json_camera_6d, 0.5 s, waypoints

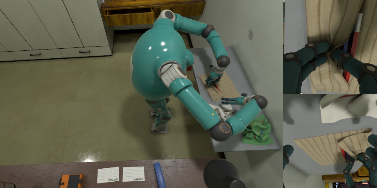R 604 43 1047, 2 0 100, -100 4 2, 119, tips 0 -69 145, 12 68 147, -12 67 147. L 513 -73 1171, 4 54 84, 97 -23 10, 6, tips 0 12 146, 12 -10 147, -12 -12 147. Base. Camera 1840, -5 -53 -85
{"right": {"position": [0.604, 0.043, 1.047], "rotation": [0.038, 0.999, -0.002, -0.999, 0.038, 0.023], "gripper": 0.119, "thumb": [0.000, -0.069, 0.145], "index": [0.012, 0.068, 0.147], "middle": [-0.012, 0.067, 0.147]}, "left": {"position": [0.513, -0.073, 1.171], "rotation": [-0.243, -0.808, 0.537, 0.969, -0.226, 0.099], "gripper": 0.006, "thumb": [0.000, 0.012, 0.146], "index": [0.012, -0.010, 0.147], "middle": [-0.012, -0.012, 0.147]}, "base": [0.000, 0.000, 0.000]}

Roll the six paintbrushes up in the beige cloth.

{"right": {"position": [0.604, 0.042, 1.046], "rotation": [0.036, 0.999, 0.000, -0.999, 0.036, 0.019], "gripper": 0.119, "thumb": [0.000, -0.069, 0.145], "index": [0.012, 0.067, 0.147], "middle": [-0.012, 0.067, 0.146]}, "left": {"position": [0.513, -0.072, 1.172], "rotation": [-0.243, -0.803, 0.544, 0.969, -0.225, 0.101], "gripper": 0.000, "thumb": [0.000, 0.003, 0.145], "index": [0.012, 0.000, 0.146], "middle": [-0.012, -0.001, 0.147]}, "base": [0.000, 0.000, 0.000]}
